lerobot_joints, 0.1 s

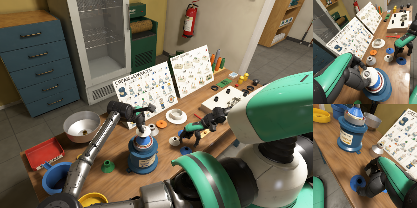R joints 101 47 -118 115 78 -26 26, 434 -27 800, -20 17 -96, 64 76 0, 37, tips 16 11 124, 15 83 125, 6 43 74, -10 40 66, -22 39 59. L joints 78 85 -62 126 96 -57 19, 455 218 985, -11 -24 -96, -90 43 0, 15, tips 15 -25 124, 16 -66 125, 6 -44 67, -10 -41 60, -21 -40 55. Torso joints 218. Camera -80 401 1586, 70 -31 -64, -36 -93 6
{"right_j1.pos": 101.2, "right_j2.pos": 47.2, "right_j3.pos": -117.9, "right_j4.pos": 114.7, "right_j5.pos": 78.3, "right_j6.pos": -25.5, "right_j7.pos": 25.6, "right_grip.pos": 39, "right_thumb_x.pos": 15.5, "right_thumb_y.pos": 11.0, "right_thumb_z.pos": 124.3, "right_index_x.pos": 14.9, "right_index_y.pos": 82.6, "right_index_z.pos": 125.0, "right_middle_x.pos": 5.7, "right_middle_y.pos": 43.4, "right_middle_z.pos": 74.4, "right_ring_x.pos": -9.7, "right_ring_y.pos": 39.9, "right_ring_z.pos": 66.0, "right_little_x.pos": -21.7, "right_little_y.pos": 38.9, "right_little_z.pos": 59.3, "left_j1.pos": 78.4, "left_j2.pos": 85.2, "left_j3.pos": -61.7, "left_j4.pos": 125.7, "left_j5.pos": 96.1, "left_j6.pos": -57.1, "left_j7.pos": 19.2, "left_grip.pos": 16, "left_thumb_x.pos": 15.0, "left_thumb_y.pos": -25.3, "left_thumb_z.pos": 124.5, "left_index_x.pos": 15.7, "left_index_y.pos": -66.2, "left_index_z.pos": 125.0, "left_middle_x.pos": 6.4, "left_middle_y.pos": -44.4, "left_middle_z.pos": 67.2, "left_ring_x.pos": -10.0, "left_ring_y.pos": -41.3, "left_ring_z.pos": 60.2, "left_little_x.pos": -21.1, "left_little_y.pos": -40.1, "left_little_z.pos": 54.5, "t1.pos": 217.6}

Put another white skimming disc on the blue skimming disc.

{"right_j1.pos": 101.2, "right_j2.pos": 47.2, "right_j3.pos": -117.9, "right_j4.pos": 114.7, "right_j5.pos": 78.2, "right_j6.pos": -25.5, "right_j7.pos": 25.7, "right_grip.pos": 39, "right_thumb_x.pos": 14.7, "right_thumb_y.pos": 10.4, "right_thumb_z.pos": 124.2, "right_index_x.pos": 14.9, "right_index_y.pos": 82.9, "right_index_z.pos": 124.8, "right_middle_x.pos": 5.7, "right_middle_y.pos": 43.4, "right_middle_z.pos": 74.6, "right_ring_x.pos": -9.8, "right_ring_y.pos": 39.8, "right_ring_z.pos": 66.0, "right_little_x.pos": -21.5, "right_little_y.pos": 38.9, "right_little_z.pos": 59.3, "left_j1.pos": 77.6, "left_j2.pos": 85.5, "left_j3.pos": -62.2, "left_j4.pos": 126.0, "left_j5.pos": 95.4, "left_j6.pos": -56.1, "left_j7.pos": 19.1, "left_grip.pos": 0, "left_thumb_x.pos": 15.2, "left_thumb_y.pos": -28.8, "left_thumb_z.pos": 123.0, "left_index_x.pos": 16.1, "left_index_y.pos": -62.2, "left_index_z.pos": 124.3, "left_middle_x.pos": 6.4, "left_middle_y.pos": -44.4, "left_middle_z.pos": 67.4, "left_ring_x.pos": -10.4, "left_ring_y.pos": -41.5, "left_ring_z.pos": 59.6, "left_little_x.pos": -20.7, "left_little_y.pos": -40.2, "left_little_z.pos": 54.6, "t1.pos": 217.6}
